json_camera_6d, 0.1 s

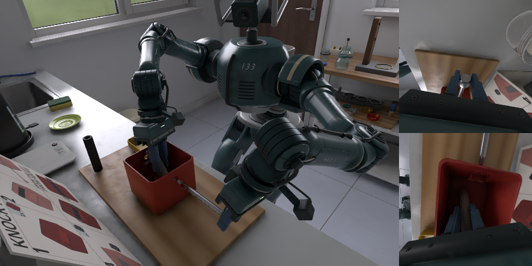R -101 82 688, 9 94 32, -44 33 -84, 22. L 59 167 516, -29 73 62, -73 25 -63, 26. Base. Camera 512, -7 -84 -53
{"right": {"position": [-0.101, 0.082, 0.688], "rotation": [0.895, 0.062, -0.441, -0.435, 0.328, -0.839], "gripper": 0.022}, "left": {"position": [0.059, 0.167, 0.516], "rotation": [0.618, 0.639, -0.458, -0.731, 0.252, -0.635], "gripper": 0.026}, "base": [0.000, 0.000, 0.000]}

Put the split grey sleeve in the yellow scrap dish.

{"right": {"position": [-0.101, 0.085, 0.688], "rotation": [0.895, 0.062, -0.441, -0.435, 0.328, -0.838], "gripper": 0.016}, "left": {"position": [0.058, 0.167, 0.516], "rotation": [0.618, 0.641, -0.455, -0.730, 0.253, -0.635], "gripper": 0.014}, "base": [0.000, 0.000, 0.000]}
